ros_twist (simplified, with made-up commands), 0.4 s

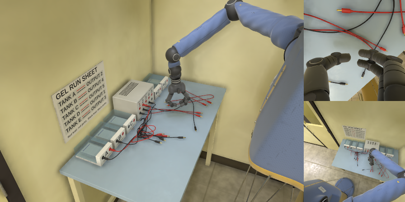R 679 -391 85, -10 -7 -99, -75 -65 12, 17, tips 0 -21 159, 15 19 160, -15 19 160. Base. Camera 136 843 1016, 43 -71 -55, -86 -51 -2

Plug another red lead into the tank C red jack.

twist: {linear: {x: -0.126, y: -0.071, z: -0.032}, angular: {x: -0.07, y: 0.04, z: 1.50}}
gripper: {position: 0.017}
thumb: {thumb_x: 0.000, thumb_y: 0.000, thumb_z: 0.000}
index: {index_x: 0.000, index_y: 0.000, index_z: 0.000}
middle: {middle_x: 0.000, middle_y: 0.000, middle_z: 0.000}
cmd_vel: {linear: {x: 0.000, y: 0.000}, angular: {z: 0.000}}
